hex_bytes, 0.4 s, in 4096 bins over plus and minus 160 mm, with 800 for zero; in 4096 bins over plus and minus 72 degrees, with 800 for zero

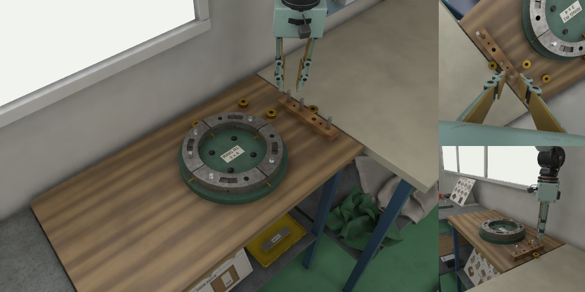R 169 665 831, 0 100 0, -99 0 10, 36. Base. Camera 1585, -4 74 67, 100 5 0

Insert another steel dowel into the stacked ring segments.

8087FE8EB800800800CB0800800800
